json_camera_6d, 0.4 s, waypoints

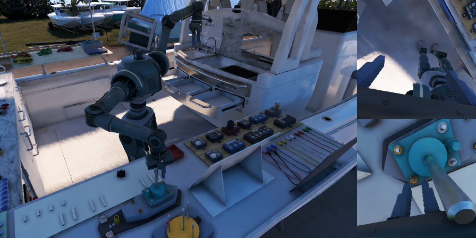R -83 258 1039, 0 86 51, -93 19 -31, 20. L 116 -512 1524, 0 86 51, -31 48 -82, 110. Base. Camera 865, 0 -86 -51
{"right": {"position": [-0.083, 0.258, 1.039], "rotation": [0.366, 0.469, -0.804, -0.931, 0.186, -0.315], "gripper": 0.020}, "left": {"position": [0.116, -0.512, 1.524], "rotation": [0.951, 0.154, -0.268, -0.309, 0.481, -0.820], "gripper": 0.110}, "base": [0.000, 0.000, 0.000]}

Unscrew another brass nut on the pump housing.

{"right": {"position": [-0.076, 0.260, 1.041], "rotation": [0.275, 0.485, -0.830, -0.961, 0.141, -0.236], "gripper": 0.019}, "left": {"position": [0.116, -0.512, 1.524], "rotation": [0.951, 0.154, -0.268, -0.309, 0.481, -0.820], "gripper": 0.110}, "base": [0.000, 0.000, 0.000]}
